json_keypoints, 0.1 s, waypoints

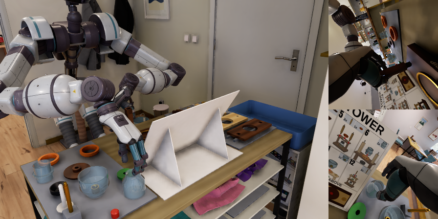R 934 -210 125, 3 0 -100, 100 0 3, 60, tips 21 18 153, 30 98 154, 6 98 154. L 660 -46 143, 96 -11 -26, 11 99 0, 18, tips 22 -39 153, 34 -77 154, 9 -77 154. Base. Camera 1548 -568 588, -72 58 -38, 64 77 -3
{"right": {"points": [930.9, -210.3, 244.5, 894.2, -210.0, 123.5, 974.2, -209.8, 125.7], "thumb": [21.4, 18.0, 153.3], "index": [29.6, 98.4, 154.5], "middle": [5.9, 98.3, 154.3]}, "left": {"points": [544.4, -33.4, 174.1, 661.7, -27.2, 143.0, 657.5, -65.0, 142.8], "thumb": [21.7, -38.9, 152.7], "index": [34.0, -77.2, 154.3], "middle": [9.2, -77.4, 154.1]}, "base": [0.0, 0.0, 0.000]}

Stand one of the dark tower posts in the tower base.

{"right": {"points": [930.7, -210.1, 244.5, 894.1, -209.8, 123.4, 973.8, -209.6, 125.6], "thumb": [21.4, 17.2, 153.4], "index": [30.1, 98.6, 154.6], "middle": [6.0, 98.1, 154.4]}, "left": {"points": [544.2, -34.3, 169.8, 660.8, -34.5, 139.3, 658.4, -57.7, 139.3], "thumb": [23.7, -63.4, 143.9], "index": [32.2, -65.3, 150.3], "middle": [8.3, -65.3, 149.0]}, "base": [-0.3, -0.4, 0.000]}
